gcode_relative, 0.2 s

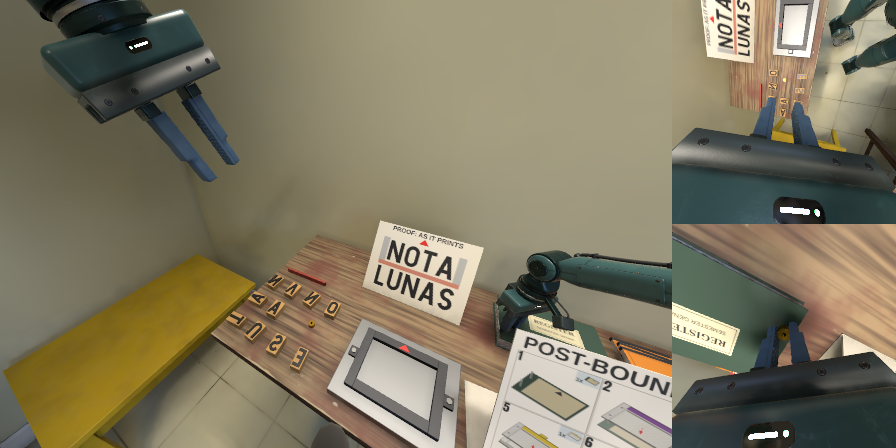R 464 -464 52, 0 0 -100, -17 98 0, 16. L 378 133 513, 16 -33 -93, -75 57 -33, 24. Base. Camera 118 -1 592, 84 -2 -54, -2 -100 0

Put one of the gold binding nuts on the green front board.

T1 G91 G1 X-0.2 Y0.4 Z-0.1 A0.0 B0.0 C-23.1 S0.0
